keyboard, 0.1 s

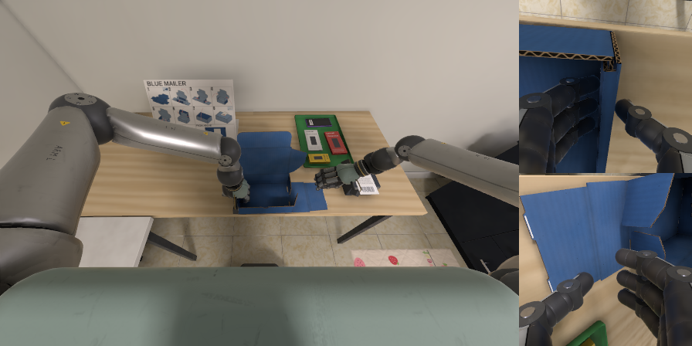R 255 621 358, -67 74 2, -74 -67 0, 22, tips 0 -21 145, 23 19 146, 0 19 147, -23 19 147. L -90 648 319, -2 98 17, -100 -1 -2, 16, tips 0 18 145, 23 -14 147, 0 -15 147, -23 -16 147. Base. Head 0 56. Camera 696, 0 83 56, 100 0 0

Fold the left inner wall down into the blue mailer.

R> x1 L> x10 thumb 0 -1 0 index 0 2 0 middle 0 2 0 ring 0 1 0
